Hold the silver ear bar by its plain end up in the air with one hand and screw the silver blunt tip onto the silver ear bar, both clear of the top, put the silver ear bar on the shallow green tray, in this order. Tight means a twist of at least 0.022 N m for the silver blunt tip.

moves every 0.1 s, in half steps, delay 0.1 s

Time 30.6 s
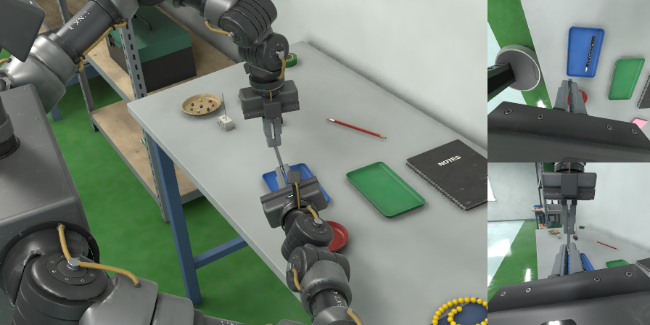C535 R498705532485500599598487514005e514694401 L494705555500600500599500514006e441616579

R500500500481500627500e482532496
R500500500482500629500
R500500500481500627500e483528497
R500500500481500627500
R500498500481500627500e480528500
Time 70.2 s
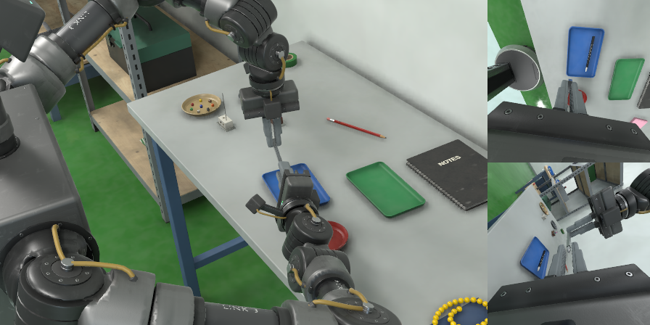C535 R498704533485500599514401502013e517686404 L494705555500600501599500514006e441616579

R500500500521502371500e510468516
R499500499519500370500
R500498500519500370500
R499498501519500373500e506470520
R500500500519500373500
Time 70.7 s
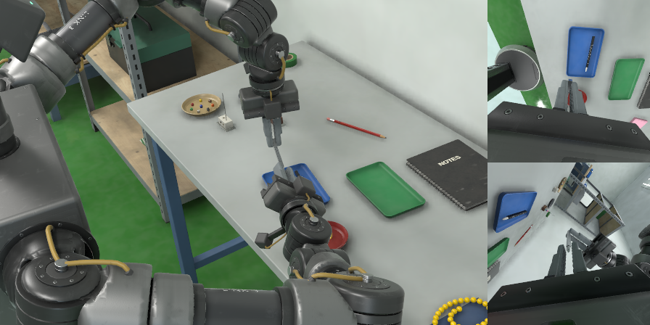C535 R498704533486500599418444488013e520678408 L494705555500600501599500514006e441616579

R500500500521500371500e506464523
R500500500519500373500
R500500500521500371500
R497500500519500373500e501472524
R497500500518500388500
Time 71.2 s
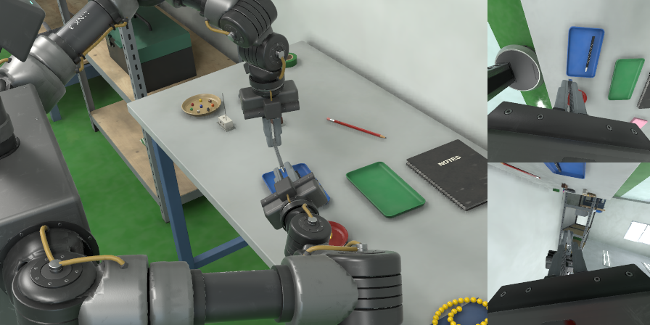C535 R498705533485499599414550487013e521670414 L494705555500600501599500514006e441616579

R500498500514502407496
R500500500508502443500
R500500500503500477500
hold
hold
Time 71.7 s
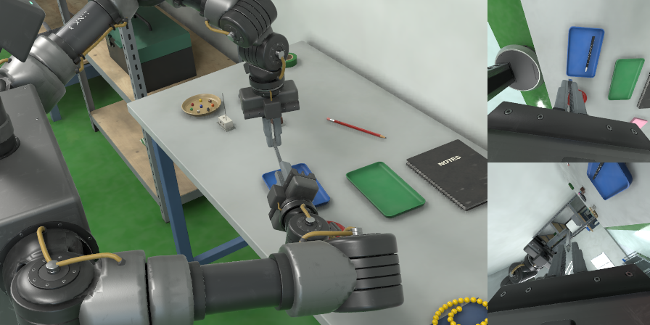C535 R498705533486500599453588494013e521666417 L494705555500600501599500514006e441616579

hold
R500500500500500500497
hold
hold
hold
R500500500494500534500e500502497
